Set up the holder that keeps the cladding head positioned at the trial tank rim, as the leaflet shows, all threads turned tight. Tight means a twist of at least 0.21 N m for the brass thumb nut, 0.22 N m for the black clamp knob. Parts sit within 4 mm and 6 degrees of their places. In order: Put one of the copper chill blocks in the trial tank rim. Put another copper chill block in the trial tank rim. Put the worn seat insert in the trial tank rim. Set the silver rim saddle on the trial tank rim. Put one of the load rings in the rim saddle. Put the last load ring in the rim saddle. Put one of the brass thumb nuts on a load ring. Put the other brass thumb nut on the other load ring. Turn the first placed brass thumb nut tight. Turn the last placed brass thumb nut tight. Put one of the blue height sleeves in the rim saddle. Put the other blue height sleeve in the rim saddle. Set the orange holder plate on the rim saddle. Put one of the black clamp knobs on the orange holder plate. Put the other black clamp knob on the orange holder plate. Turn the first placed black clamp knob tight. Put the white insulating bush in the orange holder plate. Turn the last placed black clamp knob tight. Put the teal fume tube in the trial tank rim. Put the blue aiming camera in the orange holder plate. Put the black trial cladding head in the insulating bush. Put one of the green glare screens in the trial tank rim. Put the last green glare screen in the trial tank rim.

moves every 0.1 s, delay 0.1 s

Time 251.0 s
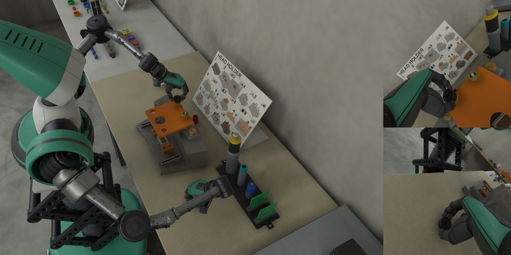C548 R505786411500600501417500556027t515526624i524567625m506568625r490540566l479539559e456733361 L486736510501600500402501481025t516474624i524435625m506433625r490457556l478458551e402684567

Rt504534486i498485495m500485493l501500497 Lt502470489i497516495
Rt504533486i497482494m499481492r500500497l501500498
Rr500500497l500500498
Rr500500497l500500498
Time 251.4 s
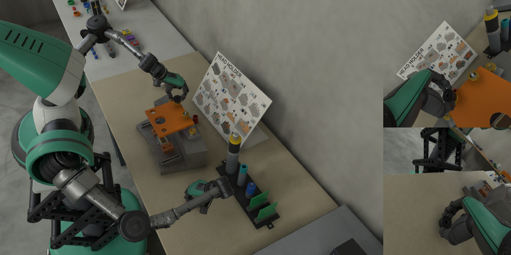C548 R505786411500600501417499556025t516528624i523567625m505569625r490540562l479540556e456733361 L486736509501600500402501481025t515474624i524434625m506433625r490457556l478458551e402684567

Rm500482493r500500497l500500498
hold
Rt502533486i498481494r500501497l500501498
hold
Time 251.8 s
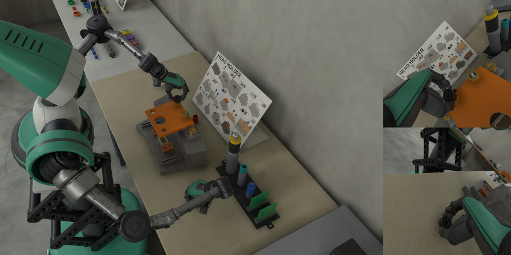C548 R505786411500600501417499556025t516528624i523567625m506568625r490540559l479540554e456733361 L486736509501600500402501481025t515474624i523434625m506433625r490457556l478458551e402684567

R501500500
Ri498482494r500501499l500501498
hold
hold
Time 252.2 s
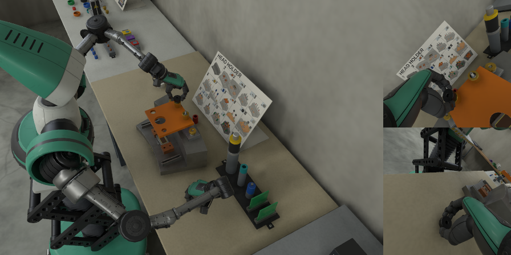C548 R505786411500600501417499556025t515528624i524567625m506569625r490541557l478541551e456733361 L486736509501600500402501481025t515474624i523434625m506433625r490457556l478458551e402684567

Rr500501499 L499501500501521500500t501484496i499508498m500508497
R500500500 L500500500501542500500t500501500i500501500m500501500e479507510
L500500501501553500500t501500500i500499500m500501500
L500500501500552500500t500499500i500501500m500501500
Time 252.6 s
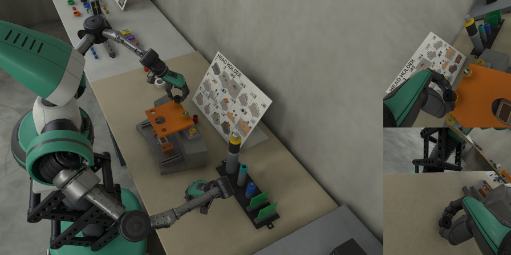C548 R505786411500600501417499556025t515528624i524567625m506569625r490542556l478541551e456733361 L486735509500600502403500525028t516476624i524433626m506432626r490457556l478458551e396686570

L500500501500551500500r500502507l501502506
L501499501500550500500t499493499i500505499m500503499r500503509l501503508
L501499501500551500500t499488497i499507498m500505498r500502505l501502505e520517494
L501499501500555500500t499486497i499507498m500506498r500499498l500499498
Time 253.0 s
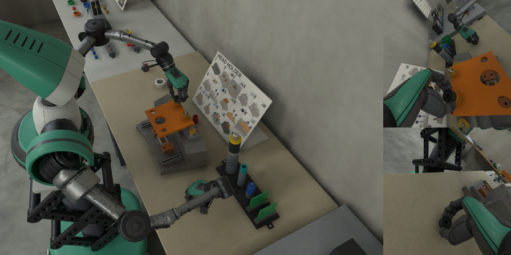C548 R505786411500600501417500556025t515528624i524567625m506569625r490542556l478541551e456733361 L486736509501600502442499581028t516475625i524433626m506432625r490460564l479461558e400692569

L501500501500559500500t499487497r500500497l501499497
L501499501500560500500t499488497r500500497e544505476
L502499500500561501500r500499497l500499498
L502499500500561501500r500499497l500500498e548495463
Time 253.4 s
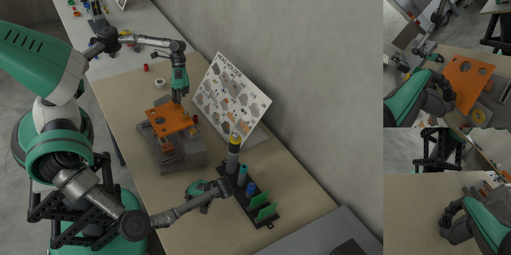C548 R505786411500600501417500556025t515528624i524567625m506569625r490542556l478541551e456733361 L486736510502600501519498598027t517475624i524433626m506432625r490459559l479460554e416695560

L502499500500561501500
L501499500501561500500r500499498l500499498e539490459
L501499499501557500500t498492499i499506499m500504499l500499499e532482461
L501499499501540500500t499497500i500502500m500502500r499500500e519480473
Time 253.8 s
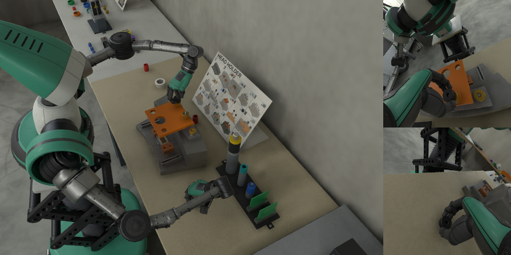C548 R505786411500600501417500556025t515528624i524567625m506569625r490542556l478541551e456733361 L486736510502600500585498553027t517475624i524433626m507432626r490458557l478459552e430691545

L501499499501517500500t500501500i500499500m500499500r500501501l500501501
L501499500500483500500i500499500m500499500e494496508
L501499500500455500500t499502500i500498500m500498500
L500499502499439500500t500502500i500498500m500497500e467499539
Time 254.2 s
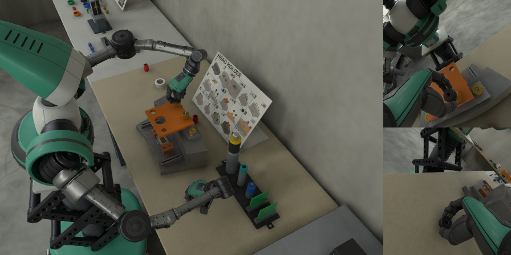C548 R506786411500600501417499556025t515528624i524567625m506569625r490542556l478541551e456733361 L487736509502600501578498563031t517476625i525430626m507431626r490459558l478459553e429688546

L499499501499436499500t500504500i499495500m500496500r500500501l501500501
L499498501499435499500t499503499i499496499r500501504l500500502
L499499500498435499500i499498499l501502503e448497537
L499499500498436499500l501502503
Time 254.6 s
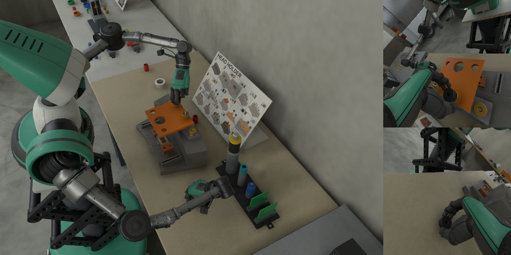C548 R506786411500600501417499556025t515528624i524567625m506569625r490542556l478541551e456733361 L487736510501600502500498600038t516480624i524426625m507427626r490460561l478460555e412688562

L499498499498439499500t499500500m500500499r500500502l501502503e454486522
L499498499498444498500r500500502l500500502
L500498499499450498500r500500502l500500502e472481507
Rt504532486m500481492r499501499 L499499499499453499500r500500502
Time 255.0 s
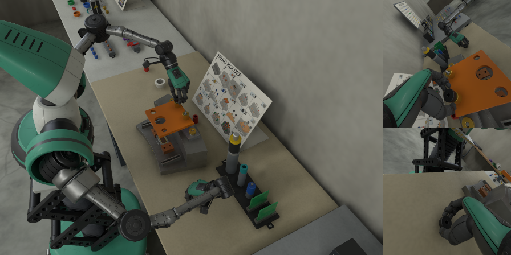C548 R505786411500600501417499556025t515528624i524567625m506569625r490542556l478541551e456733361 L486736510501600502430499571038t515480624i523426625m507427625r490460563l479462558e397682568

L500499499499454499500r500500502l500500501
L500499499499454499500l500499501
L500500499500452500500r500500501e511499496
R500500500 L500499499500446500500
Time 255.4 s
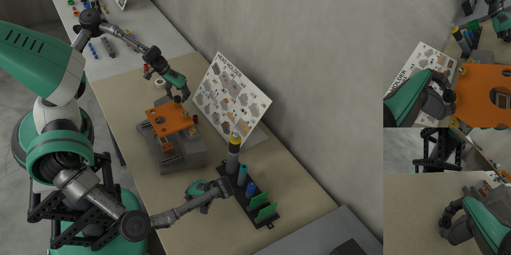C548 R505786411500600501417499556025t515528624i524567625m507568625r490543556l478542551e456733361 L486736510500600501401500515038t515480624i523426625m507427625r490460565l479461559e396677567

L501499500500441499500t500497500i500503500m500503500
L502498500501438499500t500496500i500504500m500504500
L501499499501443500500i500504500m500504500
L500499499501461500500t500497500i500504500m500504500
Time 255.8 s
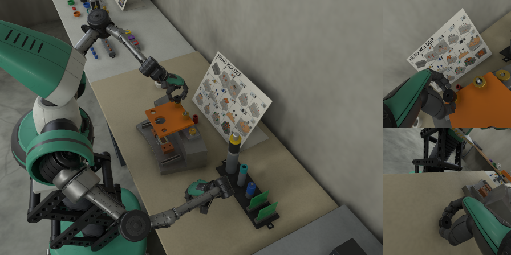C548 R506786411500600501417499556025t515528624i524567625m507568625r490543556l478542551e456733361 L487735509501600500421501438032t516477624i523430625m507430625r491460566l479461559e411674559

L499500500501488500500t499497500i500504500m499500500
L499500500501523501500t499500500
L499500500501549501500t501493499m500504499e465511526
L499500501501560501500t502482495i499507498m500511497r500500498l500500498
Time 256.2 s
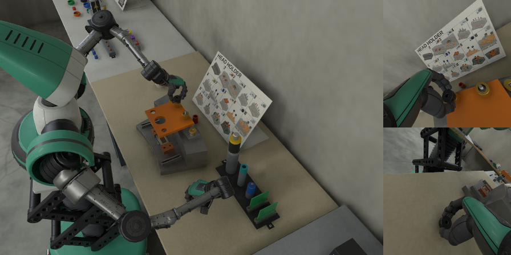C548 R506786411500600501417499556025t515528624i524567625m507568625r490543556l478542551e456733361 L487736509500600501412500453029t515475624i524433625m506430625r491460566l479461559e407675561

L499499501500559500500t503472491i498512496m500514495r500500497
L499499501500555500500t500475491l501500497e470517517
L500499502500551499500t499476492i499512496r500500497
Rt505533487 L501499502500549499500t498479493i499511497m500512496r500500497l501499498
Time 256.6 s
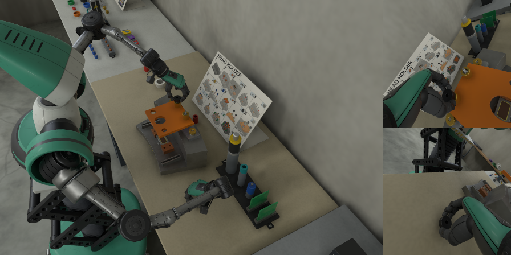C548 R505786411500600501417499556025t515528624i524566625m507568625r490543556l478542551e456733361 L486736509500600502404499528025t518473624i523434625m506432625r491460562l479461556e396682569

L501499502500548499500t498480494i499510498l500500498
L502499502500548500500t498482495i499508498m500510497r499500497l500500498e510521500
L502499502500552500500t497483495m500509497l500500498e524531495
L502500502500558501500t497485496i499506498m500508497r500499497l500499498
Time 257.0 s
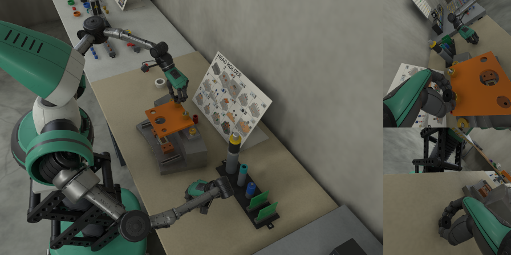C548 R505786411500600501417500556025t517527624i524566625m507568625r490543556l478542551e456733361 L486736509501600503442498582025t518474624i524434625m506432625r490460559l479460554e400690569

L502500502500563500500t496486497m500507498r500499498l500499498
L503499501500565500500t496488497i499505499
L503500500500565501500r500499499l500499499e551502465
L503500500500565501500t495489497m500507498l500499499e551495459
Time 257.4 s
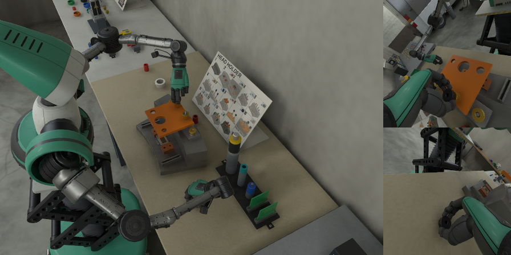C548 R505786411500600501417500556025t517527624i524566625m507568625r490543556l478542551e456733361 L486736510502600501525498597026t518473624i524433625m507432625r490459557l478459552e417695559

L503500499500565501500r500499499
L502500498501565501500t495491497m500506498e540487455
L502499498501552501500t498496499i499503499m500503499e527482464
Rt502533487 L502499498501530500500t501500500i500499500m499500500e514483479
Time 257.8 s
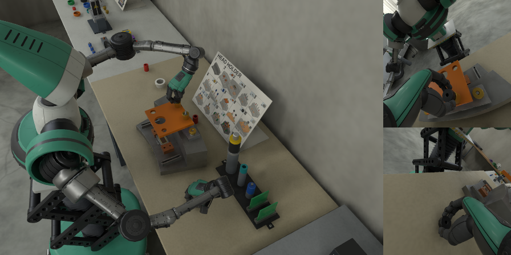C548 R506786411500600501417500556025t517527624i524566625m507568625r490543556l478542551e456733362 L486736510502600500589498546027t517474624i524433625m507431625r490458556l478458551e431690543

L502499498500497500500t501501500i500499500m500499500r500500501
L501500499500465500500t500501500i500499500m500499500e485497519
L500500500499444500500t499502500i500499500m500498500
L499500501499437499500t499503500i500497500m500497500e460501543
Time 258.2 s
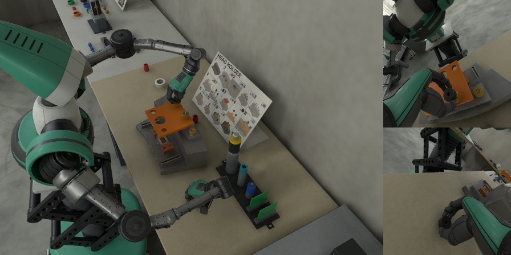C548 R506786411500600501417499556025t517527624i524566625m507568625r490543556l478542551e456733361 L487736510502600502569498573031t518476624i525430626m507429626r490458557l478458551e427689548

L499499500498436499500t499504500i499496500m500497500r500501502l501502502e452499543
L499498500498435499500t498503500i499497500r500503503l500502505
L499498500498436499500i499499500r500501506l501502505e450494532
L499499500498437499500l500501502
